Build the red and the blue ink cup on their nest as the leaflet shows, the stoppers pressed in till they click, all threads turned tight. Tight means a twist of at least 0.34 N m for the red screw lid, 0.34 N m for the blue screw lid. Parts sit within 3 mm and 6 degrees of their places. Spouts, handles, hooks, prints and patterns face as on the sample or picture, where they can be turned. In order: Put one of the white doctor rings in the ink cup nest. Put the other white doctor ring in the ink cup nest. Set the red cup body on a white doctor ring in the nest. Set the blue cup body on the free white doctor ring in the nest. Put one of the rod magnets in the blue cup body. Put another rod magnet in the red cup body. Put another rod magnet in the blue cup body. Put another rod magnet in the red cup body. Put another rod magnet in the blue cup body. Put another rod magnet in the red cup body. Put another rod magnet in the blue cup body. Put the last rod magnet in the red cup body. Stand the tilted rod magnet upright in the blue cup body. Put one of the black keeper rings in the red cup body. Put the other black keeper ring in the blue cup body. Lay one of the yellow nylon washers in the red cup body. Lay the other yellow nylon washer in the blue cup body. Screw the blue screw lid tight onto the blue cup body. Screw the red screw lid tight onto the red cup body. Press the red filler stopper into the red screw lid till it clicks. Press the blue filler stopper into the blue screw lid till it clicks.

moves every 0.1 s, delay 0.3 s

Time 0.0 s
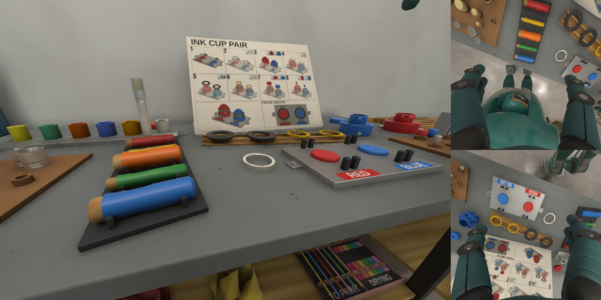C522 R553469310500600501416500445126t500425646i512574647m488574647e619440295 L477459292500600500583499556126t500575645i512426647m488426647e418420248 E466522

hold
R500496500 L501496499
R501487499501500500500e499496503 L501486498501500501500e502496502
R502478498502500501500e499489504 L501476498502500501500e504491501
R502473498502500501500e500479500 L502472499e506483496
R500475499e500474497 L501477499e507482494
R500480501500501499500e501472494 L499482500e507486494
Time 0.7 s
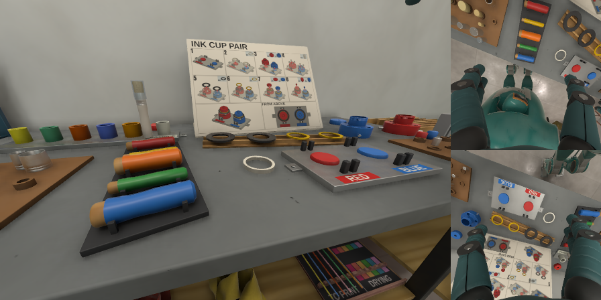C522 R551460308499600502417500444126t500425646i512574647m488574647e617434296 L475449290500600502583499556126t500575645i512426647m488426647e417414246 E466523

R500490503499501498500e502473492 L498492503499500500500e506492495
R499499504 L498502504498500499500e503501499
R499504502499500499500
hold
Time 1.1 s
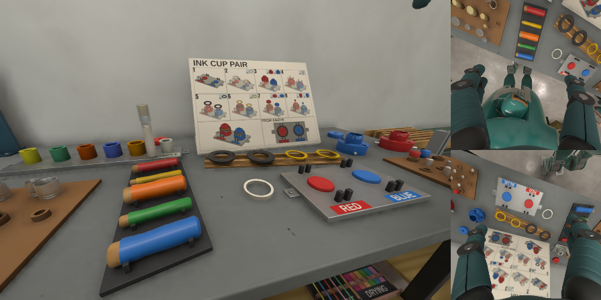C522 R553470310499600502417500445126t500425646i512574647m488574647e619442294 L477460291500600502583499556126t500575645i512426647m488426647e422426245 E466522

L500497500
hold
E503500
E519499
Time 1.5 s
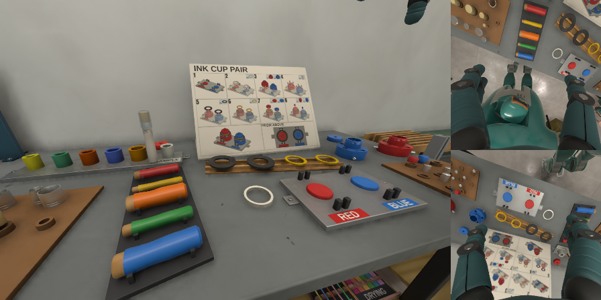C523 R550480308500600501417501444126t500425646i512574647m488574647e617448292 L474470289501600500582499557126t500575645i512426647m488426647e420436243 E466522

E547498
E581497
E612496
E632495
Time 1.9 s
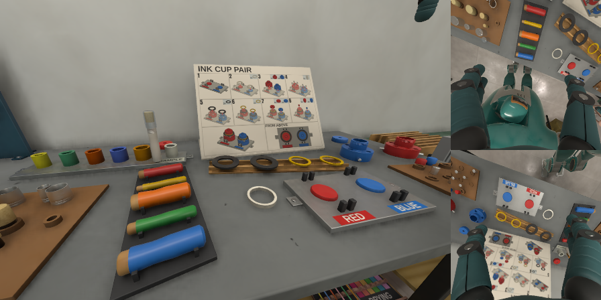C523 R552479307500600501416501446126t500425646i512574647m488574647e618448290 L475470290500600500584499555126t500575645i512426647m488426647e420436244 E470522

E640494
E633494
E614495
E583497
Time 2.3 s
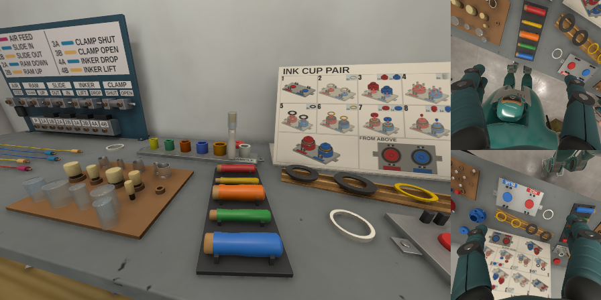C521 R583474279501600501401501484126t500425646i512574647m488574647e637443237 L506464294501600500599499517126t500575645i512426647m488426647e438430274 E500521

E548498
hold
hold
hold
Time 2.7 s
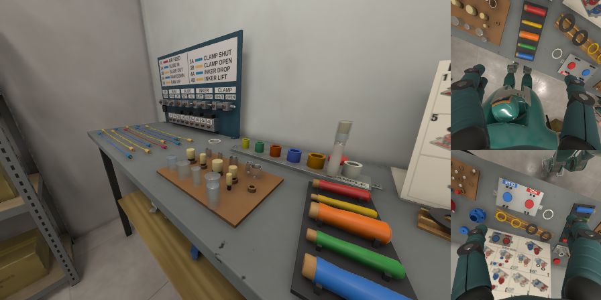C521 R594480226501600501407501536126t500425646i512574647m488574647e619449162 L536470278501600500594499465126t500575645i512426647m488426647e466436295 E524520

hold
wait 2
B501500498
B508500488
B519499472
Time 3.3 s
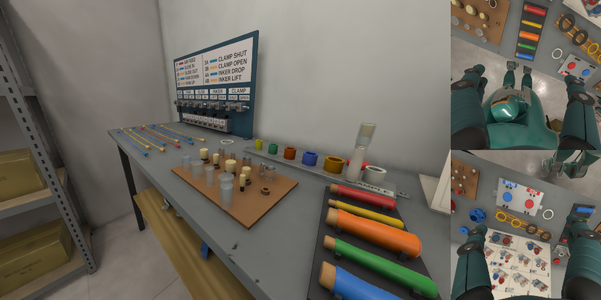C520 R597474221501600501410501544126t500425646i512574647m488574647e617443155 L543464278501600500590499457126t500575645i512426647m488426647e476431301 E526520

B530498456
B538497444
B543496437
B544496435
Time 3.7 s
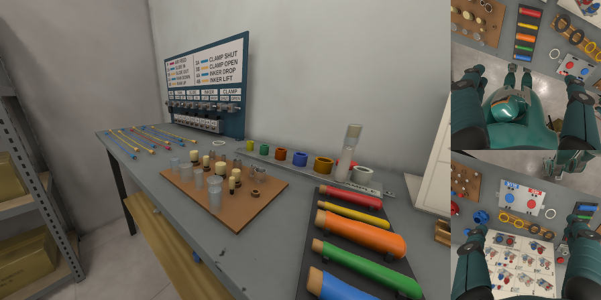C520 R602475221501600501412501547126t500425646i512574647m488574647e619444155 L549465279501600500589499454126t500575645i512426647m488426647e483432306 E526520

B541496438
B535497446
B527498459
B517499475
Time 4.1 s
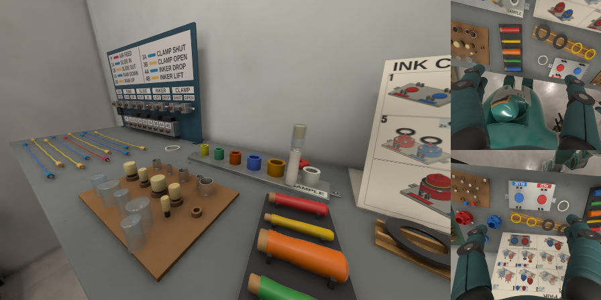C520 R602476219501600501412501548126t500425646i512574647m488574647e618446152 L550467278500600500588499453126t500575645i512426647m488426647e484433304 E526520

hold
hold
hold
hold
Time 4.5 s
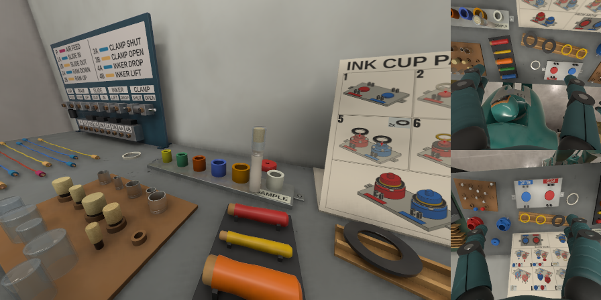C520 R596472219501600501410501543126t500425646i512574647m488574647e615441153 L541462275500600500590500457126t500575645i512426647m488426647e473428298 E526520

hold
hold
hold
hold
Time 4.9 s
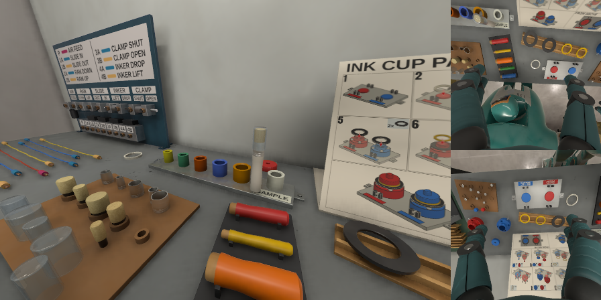C520 R598478224501600501410501543126t500425646i512574647m488574647e618447158 L543468280501600500590499457126t500575645i512426647m488426647e476435303 E526520

L495502503t500494500i500506500m500506500
L490506508500501500500t500488500i500512500m500512500e487498506
L482510514500502500500t500488500i500512500m500512500e475493508
L473513519500503500500t500490500i500511500m500511500e465492510
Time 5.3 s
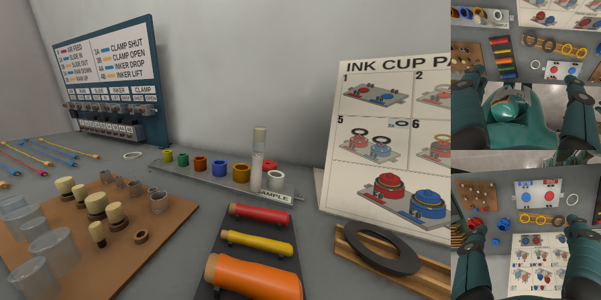C520 R598478223501600501410501543126t500425646i512574647m488574647e617447158 L542468280501600500590499457126t500574646i512427647m488427647e475435303 E526520

L466516524500503500500t500493500i500511500m500511500e459502515
L461520529499504500500t500495500i500511500m500511500e458513518
L460521531500504501500t500495500i500511500m500511500
L460519531500504501500t500494500i500511500m500511500
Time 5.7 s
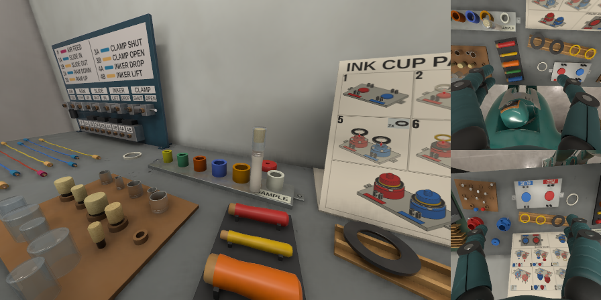C520 R597478223501600501410501543126t500425646i512574647m488574647e617447158 L531474288501600500589499454100t500560646i512443647m488443647e461433308 E526520

L460520530500504501500t500492500i500510500m500510500
L460520529501504501500t500492500i500504500m500504500
R500500500 L459520529500504501500t500491500i500504500m500504500
L460520530500504501500t500491500
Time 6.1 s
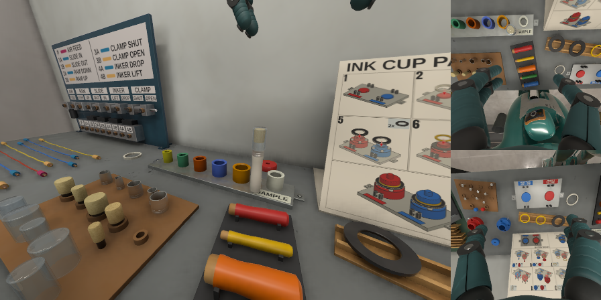C520 R598478223501600501410501543126t500425646i512574647m488574647e617447158 L514483302500600500586500449080t500553646i512456647m488456647e441441314 E526520

L460520530500504501500t500496499i500507499m500507499e459511496
L460520530501504501500t500501500i500501500m500501500e460509493
L460520529501504500500t500497500i500503500m500503500
L460520530500504500500t500498500i500498500m500498500
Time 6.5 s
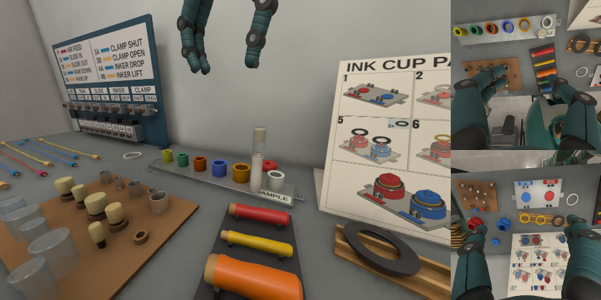C520 R598478223501600501410501543126t500425646i512574647m488574647e617447158 L496492315499600500582501443066t500543646i512460647m488460647e422447314 E526520

L460520530500504501500
L461520530501504501500
L460520530501504501500
L460520530500504500500
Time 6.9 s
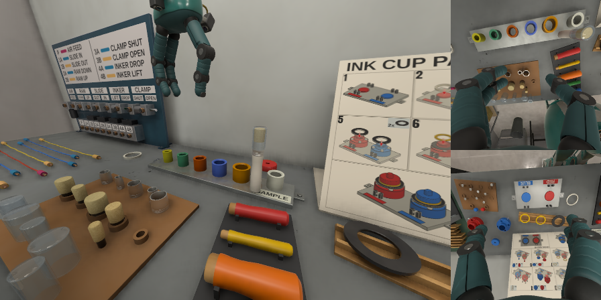C520 R597478223501600501410501543126t500425646i512574647m488574647e617447158 L478501328499600501579501438064t500542646i512461647m488461647e406452310 E526520

L460520530500504500500
L460520530500504500500
L460520530500504500500
L460520530501504500500
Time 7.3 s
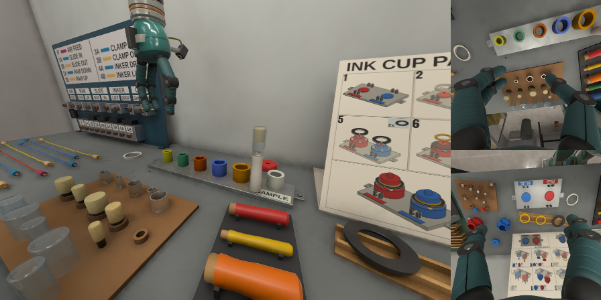C520 R597478223501600501410501543126t500425646i512574647m488574647e617447158 L460510342499600501575502434065t500542646i512460646m488460646e395455304 E526520

L461520530501504500500
L460520530500504500500
L462520529500504500500
L463520529501504500500
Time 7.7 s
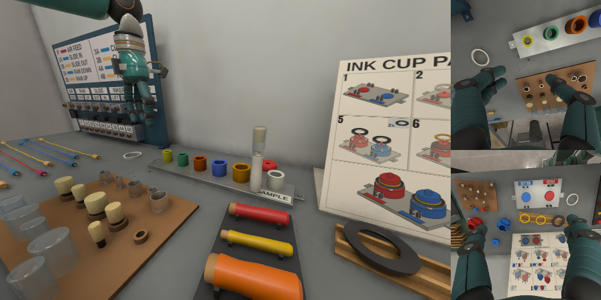C520 R598478223501600501410501543126t500425646i512574647m488574647e617447158 L442519355499600501571502429065t500542646i512460646m488460646e390458301 E526520

L469520524501503500500
L477518518501502500500
L486513511500502501500
L493509505
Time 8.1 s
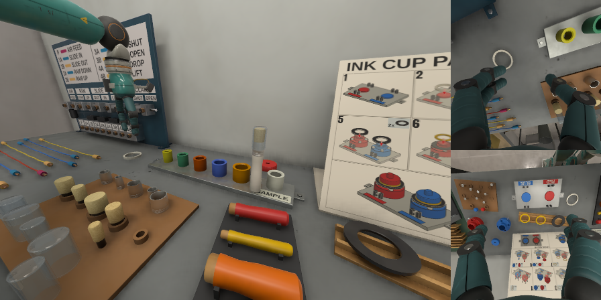C520 R598478223501600501410501543126t500425646i512574647m488574647e617447158 L426528367499600501567501425065t500542646i512460646m488460646e390462301 E526520

L498505502
L499501500501500500500
hold
hold
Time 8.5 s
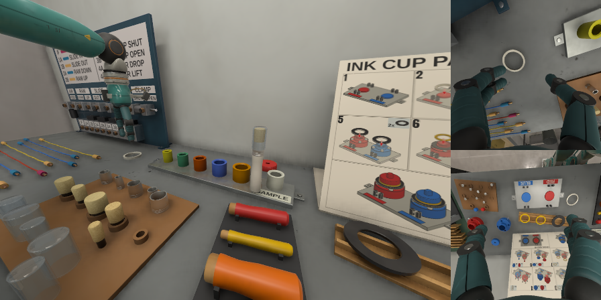C520 R598478223501600501410501543126t500425646i512574647m488574647e617447158 L422532370499600501565502424065t500542646i512460646m488460646e391464303 E526520

L497507506500503500500
L494514511500506500500
L493519512500507500500
L493521510500507500500
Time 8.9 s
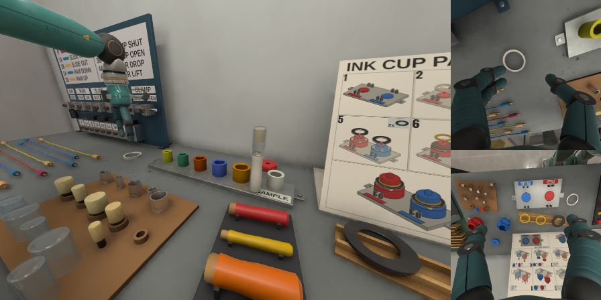C520 R598478223501600501410501543126t500425646i512574647m488574647e617447158 L422533371499600502564502423065t500542646i512460646m488460646e391465303 E526520

L493522508500506500500e507508505
L495521506500504500500
L498517504
L500515501500501500500
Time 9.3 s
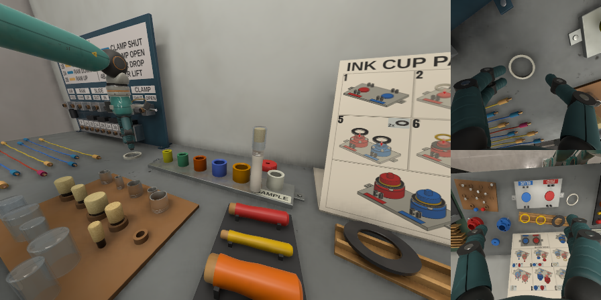C520 R597478223501600501410501543126t500425646i512574647m488574647e617447158 L418542375499600501556502417065t500542646i512460646m488460646e394469305 E526520

L500512500
L500511500
L500506500
hold
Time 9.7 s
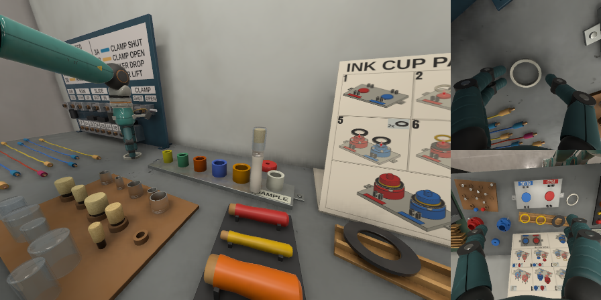C520 R598478223501600501410501543126t500425646i512574647m488574647e617447158 L418549376499600501554502416065t500542646i512460646m488460646e395473306 E526520

hold
L500502500
hold
L500503500
hold
hold
L500500500
L500497500
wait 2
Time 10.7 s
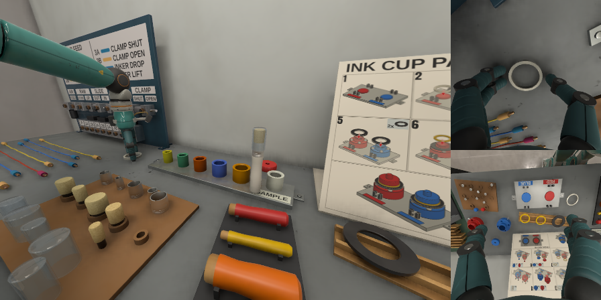C520 R598478223501600501410501543126t500425646i512574647m488574647e617447158 L418551377499600501554501416065t500542645i512460646m488460646e396474307 E526520

hold
hold
Lt500496500i500504500m500504500
Lt500495500i500505500m500505500
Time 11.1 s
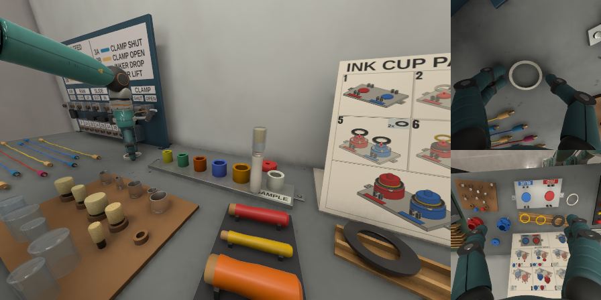C520 R598478223501600501410501543126t500425646i512574647m488574647e617447158 L418550376499600502554502416065t500542646i512460646m488460646e395473306 E526520

Lt500495500i500505500m500505500
Lt500495500i500505500m500505500
Lt500495500i500505500m500505500
Lt500495500i500505500m500505500
Lt500495500i500505500m500505500
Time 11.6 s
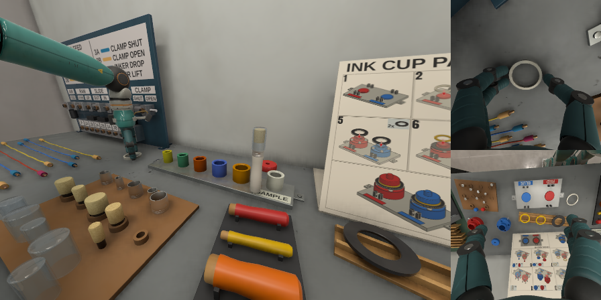C520 R598478223501600501410501543126t500425646i512574647m488574647e617447158 L418550376499600502554502416055t500537646i512465646m488465646e395473306 E526520

Lt500500499i500505500m500500501
Lt500494498i500504499m500504499
L500500500
Lt500493499m500505499
Li500503500
Lt500495500i500504500m500504500
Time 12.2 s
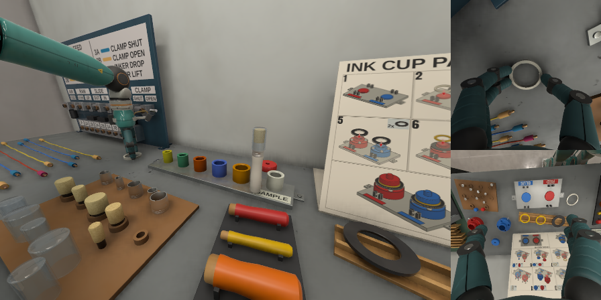C520 R598478223501600501410501543126t500425646i512574647m488574647e617447158 L418550376499600502554502416045t500532645i512470646m488469646e395473306 E526520

Lt500495500i500505500m500505500
Lt500494499i500505499m500505499
Lt500494499i500505499m500505499
Li500506499m500506499
Lt500493499
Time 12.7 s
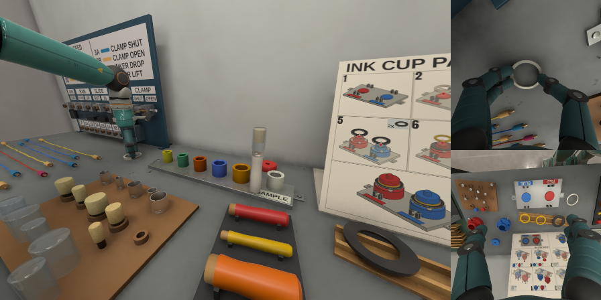C520 R598478223501600501410501543126t500425646i512574647m488574647e617447158 L418549377499600501554502416037t500527645i512473646m488473646e395473306 E526520

Lt500492498i500507498m500507498
Lt500491497i500508498m500508498
hold
Lt500489497i500509498m500509498
L500501500
L500494500t500487496i500510497m500510497
L500485500
L501470499t500485496i500512497m500512497
L503460497
L509460492t500484495i500513497m500513497
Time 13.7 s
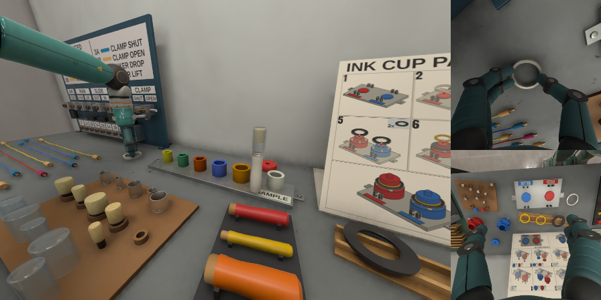C520 R597478223501600501410501543126t500425646i512574647m488574647e617447158 L418546377499600501554502416037t500527645i512473646m488473646e395471306 E526520

L518467485500501500500t500483494i500513496m500514496
L529478477
L537486471500502500500t500481493i500515495m500515495
L539491469
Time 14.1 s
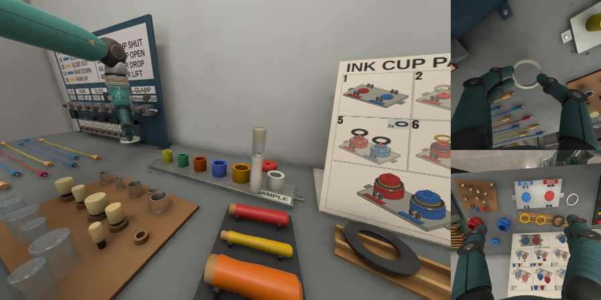C520 R598478223501600501410501543126t500425646i512574647m488574647e617447158 L422530373499600502554502416037t500527645i512473646m488473646e392464304 E526520

L536493471499502500500t500479492i500516495m500516495
L527495478
L517497487t500478492i500517495m500518495
L508499494t500477491i500518494m500518494
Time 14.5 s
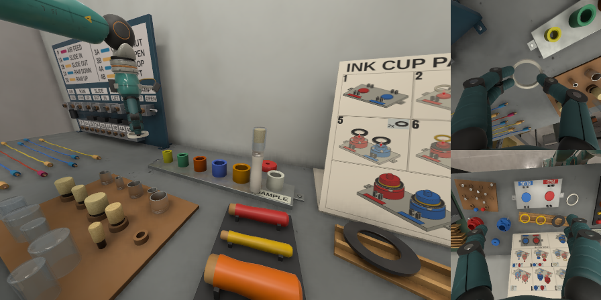C520 R598478223501600501410501543126t500425646i512574647m488574647e617447158 L438525360499600502551503414037t500527645i512473646m488473646e390461302 E526520

hold
Lt500475490i500519494m500519494
hold
Lt500474489i500521493m500521493
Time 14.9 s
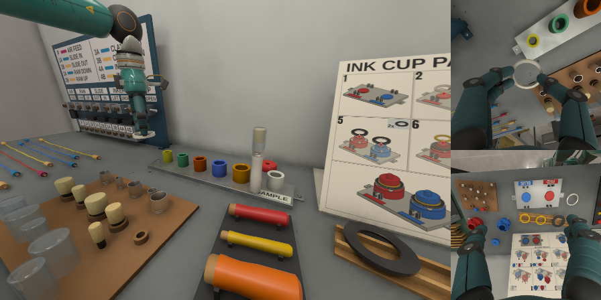C520 R597478223501600501410501543126t500425646i512574647m488574647e617447158 L443524356499600502551502414037t500527645i512473646m488473646e391461302 E526520

B498497500
Lt500472488i500522493m500522493 B495492500
B491487500
Lt500471487i500523492m500523492 B488482499
B485478499
B482474499
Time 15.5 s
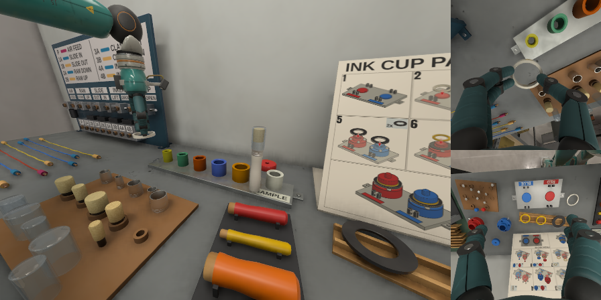C521 R598478222501600500410501543126t500425646i512574647m488574647e619447155 L444524355499600501551501414037t500527645i512473646m488473646e392461299 E526520

B480470499
B479467499
B477465499
B476464499
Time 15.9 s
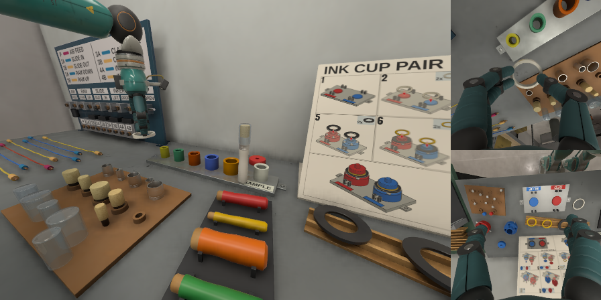C520 R602473219501600500410501544126t500425646i512574647m488574647e623442151 L448520352499600501551501414037t500526645i512473646m488473646e397456296 E526520

B476464499
B477465499
B477466498
B478468498
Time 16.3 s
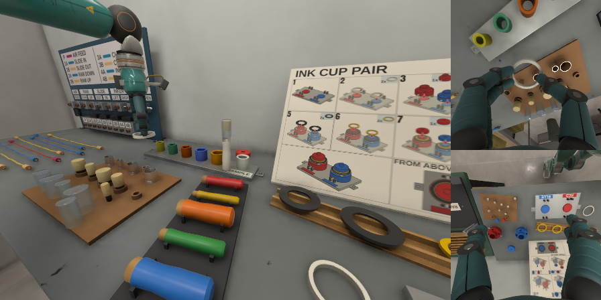C520 R603476216501600501410501543126t500425646i512574647m488574647e624445149 L448522349499600501551502414037t500526645i512473646m488473646e397459293 E526520

B480470499
B483474500
B486478499
B489482499
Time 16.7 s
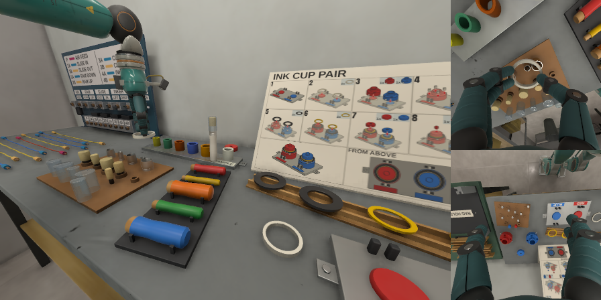C520 R599476215501600501410501544126t500425646i512574647m488574647e619445148 L445522349499600502550502414037t500526645i512473646m488473646e394458294 E526520

B492487500
B495493500
hold
hold
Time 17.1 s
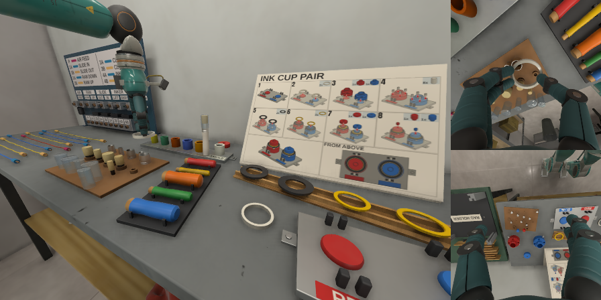C520 R598476220501600501410501544126t500425646i512574647m488574647e618445154 L443522353499600502551502414037t500526645i512473646m488473646e391459299 E526520

hold
hold
hold
hold
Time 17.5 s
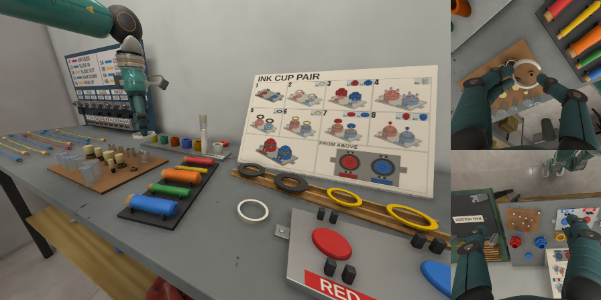C520 R597477222501600501410501544126t500425646i512574647m488574647e617446156 L442523355499600501551502414037t500526645i512473646m488473646e390460301 E526520

hold
hold
E488500
E463500
